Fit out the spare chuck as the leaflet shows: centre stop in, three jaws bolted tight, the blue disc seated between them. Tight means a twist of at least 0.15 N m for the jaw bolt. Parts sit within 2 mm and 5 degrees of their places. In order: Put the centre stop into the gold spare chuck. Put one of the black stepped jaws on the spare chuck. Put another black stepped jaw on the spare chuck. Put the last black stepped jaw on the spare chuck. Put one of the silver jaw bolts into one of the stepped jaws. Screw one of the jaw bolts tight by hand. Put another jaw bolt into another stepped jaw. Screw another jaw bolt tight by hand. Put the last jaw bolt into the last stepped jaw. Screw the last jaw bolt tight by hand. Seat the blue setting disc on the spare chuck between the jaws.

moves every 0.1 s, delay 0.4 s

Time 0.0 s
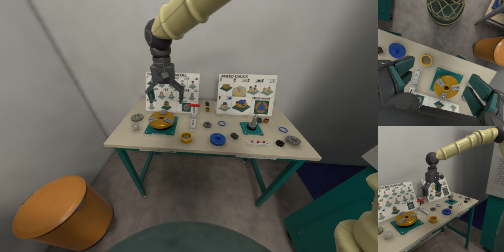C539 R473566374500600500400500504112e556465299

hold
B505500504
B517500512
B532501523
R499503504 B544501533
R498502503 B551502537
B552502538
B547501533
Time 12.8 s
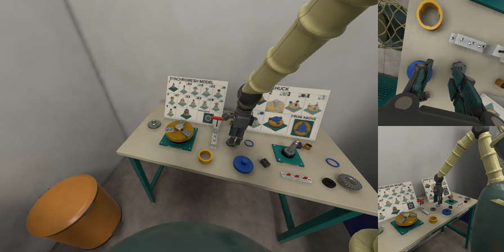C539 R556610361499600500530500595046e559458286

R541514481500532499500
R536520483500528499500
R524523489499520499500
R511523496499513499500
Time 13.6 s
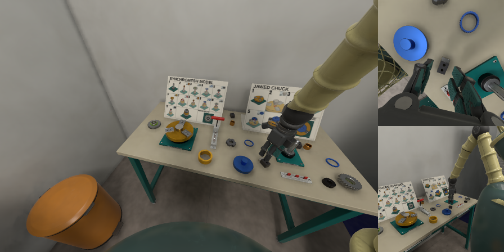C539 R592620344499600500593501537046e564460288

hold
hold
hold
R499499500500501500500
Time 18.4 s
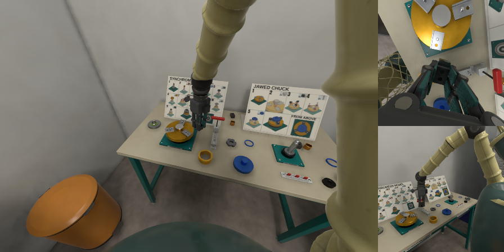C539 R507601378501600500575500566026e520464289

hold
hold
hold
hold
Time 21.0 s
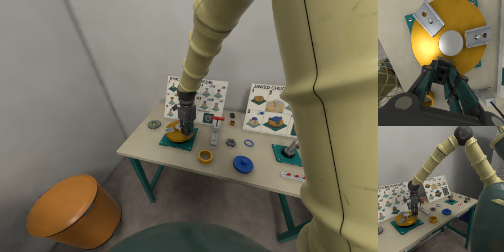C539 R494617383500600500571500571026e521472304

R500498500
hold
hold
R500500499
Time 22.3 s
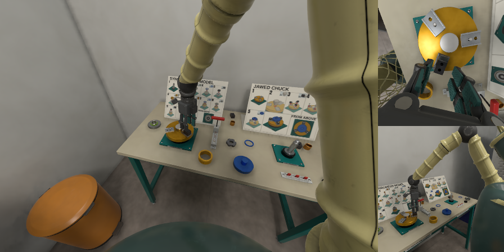C539 R496604383500600501564500577046e526468299

R553496508500475499500e555504504
R553498509500477499500e553506504
R552500512500478499500
R551501517500477499500
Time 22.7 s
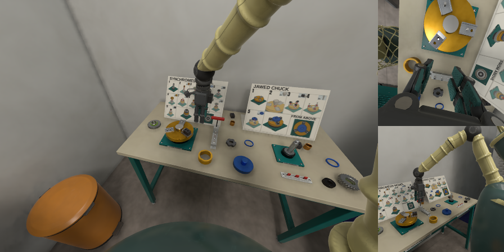C539 R515595386499600500529500596046e548464297

R548501522500477500500e548518510
R545500527500476500500e547521513
R542500532500476499500e540525517
R538500537500476499500e533527520
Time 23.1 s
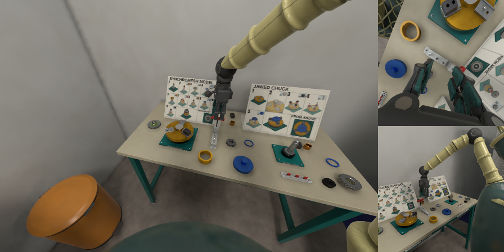C539 R538594391500600501494499600046e572466299

R532501541500477499500e526529523
R528501545500478499500e519530526
R524502548501478499500e513532529
R520503549501477500500e508534531
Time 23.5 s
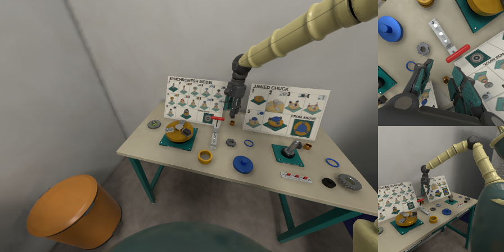C539 R557594404499600500458500591046e592475304

R518508549501476500500e505537532
R517516547501474499500e503540533
R514527542501472499500e502542533
R511536536501471500500e502542530
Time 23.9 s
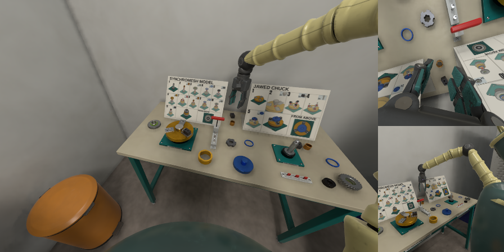C539 R569594424500600500430500571046e602489315

R508543526501472500500e503539525
R504547516501475500500e504534519
R501540508501482500500e504525512
R499529503501489500500e503516507
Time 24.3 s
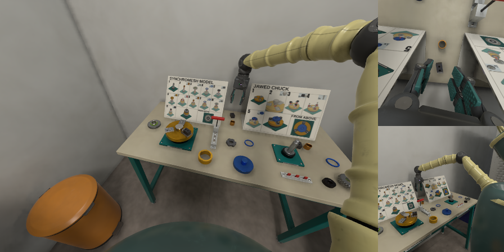C539 R578605445500600499405500533046e604511333

R497514499501495499500e502507502
R497504499e500501500
R499499500501500500500e500499499
hold
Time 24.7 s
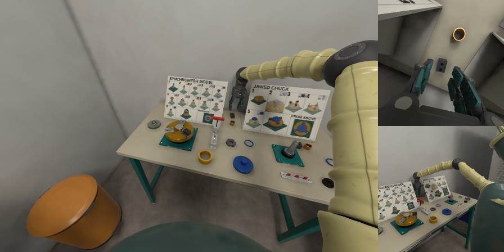C539 R580621449499600499400499506046e605522338

hold
hold
hold
hold
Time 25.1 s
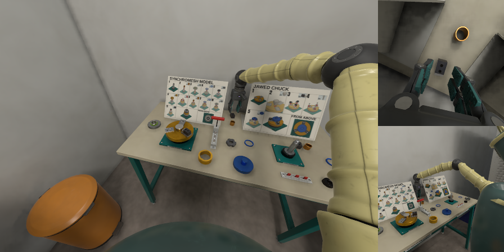C539 R579623449500600500400500504046e606524339

R499499500
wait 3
R499508499500499500500
R499516499500498500500
R500520500
R500518500500499500500
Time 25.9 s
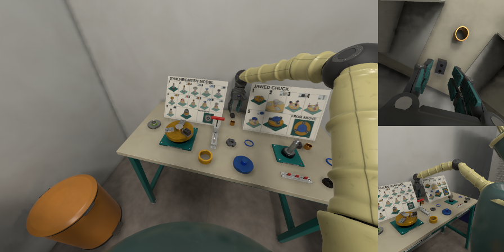C539 R579623449500600500400500504046e606523339

R500515499
R499511499
R499506500
hold
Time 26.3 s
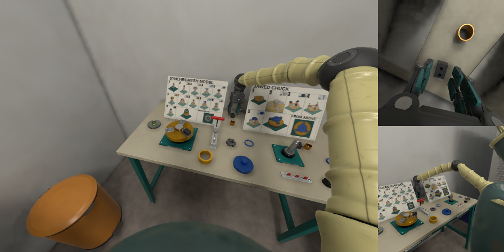C539 R579630449500600500400500502046e605526340

hold
R500499500500500500460
R500499500500500500460
R499500500500500500460
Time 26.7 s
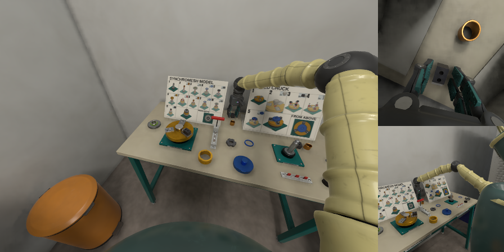C539 R579634449500600500400500501046e605528342

R499500500500500500474
hold
hold
hold
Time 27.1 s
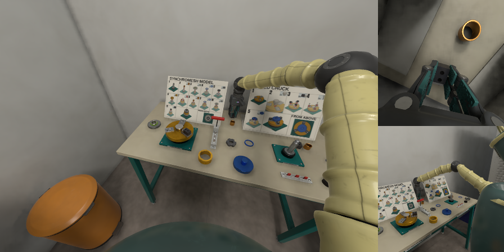C539 R579634449500600500400500501025e605528342

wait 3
R500489499
R499477499
R499463499500504500500e502484491
R499454498500508500500e501480490
R500449496500511500500e499475487
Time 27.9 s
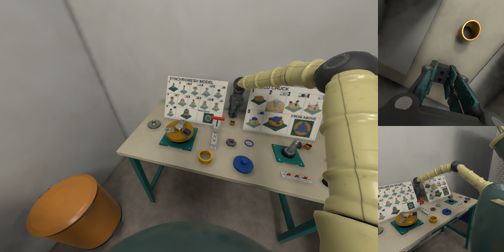C539 R579634449500600500400500501026e605528342

R501448493500513500500e498472485
R501449486500513500500e501470481
R501452479500513500500e504468477
R503465467499512500500e511468471
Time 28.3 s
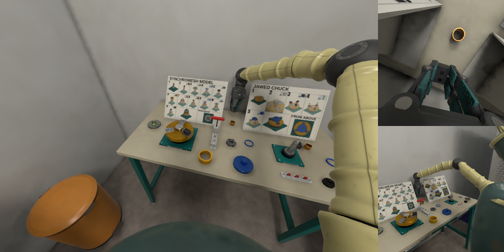C539 R579617448500600500400500509026e606522338

R502480457499511500500e516469466
R492493453499510500500e513471468
R480500454499510500500e504474473
R466503461499512500500e492476482
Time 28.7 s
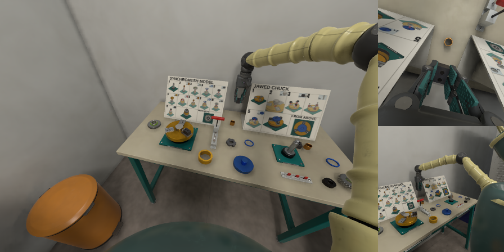C539 R580597441500600501404500529026e606508329

R457503469499513500500e482478490
R452502476499513500500e475480496
R450502480500512500500e471483499
R449501484500511501500
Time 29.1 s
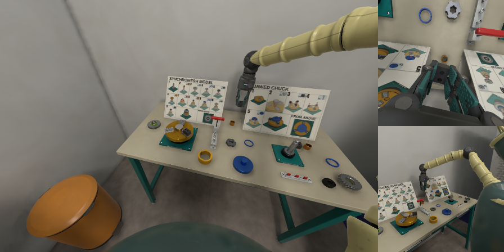C539 R575594422500600501410500544026e611495316

R448500486500510501500
R448500487500510500500e465488504
R447501487500510500500
R448500487500510501500
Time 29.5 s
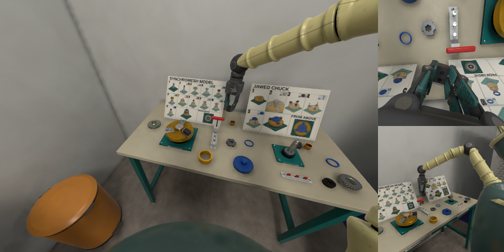C539 R554596412501600501420500560026e601486313

R449500487500509501500
R449500487500509501500e464493502
R448500488500510500500e464494502
R448500487500510500500
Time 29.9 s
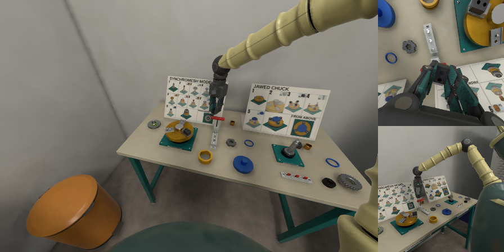C539 R532596406500600500430500572026e585481314

R448500487500510501500
R448501487500510501500
R449501488500510500500e461498498
R449503488500511500500e461500498
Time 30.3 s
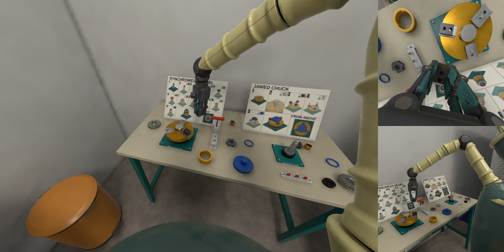C539 R510597401501600500442500581026e568477315

R450506487500512501500e458501497
R453513487500512501500e458504498
R457519489501511500500e461508501
R472522494500508500500e472509504
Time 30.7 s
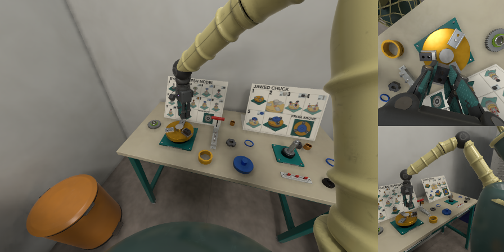C539 R487598395501600500455500589026e550475314

R488521497500505501500e484508506
R498513499
hold
hold
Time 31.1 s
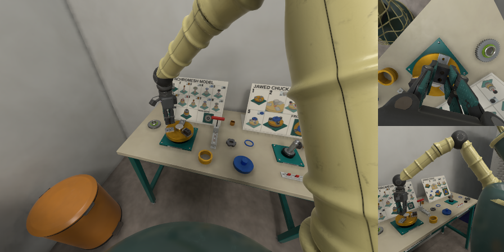C539 R468604390501600500471500596026e532477314

hold
hold
hold
hold
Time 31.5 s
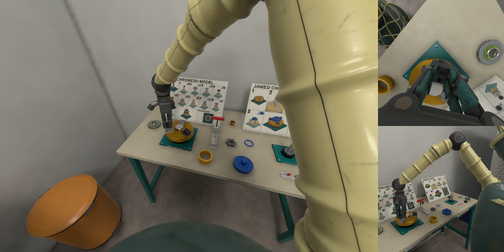C539 R466609390500600500474500597026e527479316

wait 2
R500504500
R500508500
R500508500
R500506500
R501506499
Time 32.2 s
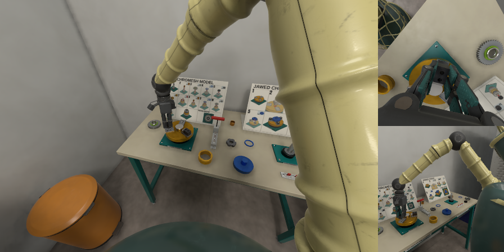C539 R466609390500600500474500596026e528479316

R500506500
R500506500
R500505500
R499506499
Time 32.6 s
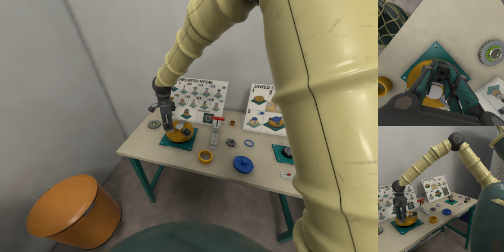C539 R466613390500600500474500596026e527481317

R499504499
R499502499
hold
hold
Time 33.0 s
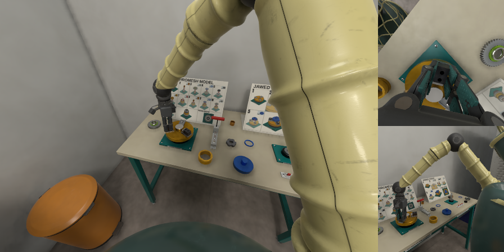C539 R467616390500600500474500596026e526482318

R499501499500500500514
hold
R500500500
hold
hold
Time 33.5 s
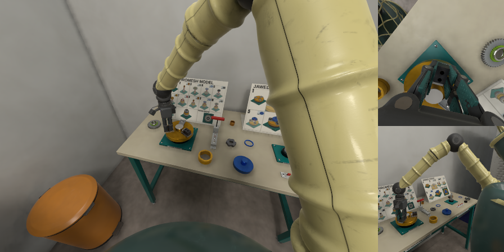C539 R466616390500600500474500597026e525482318

hold
hold
R499486499
R501473499500499500506e511490491
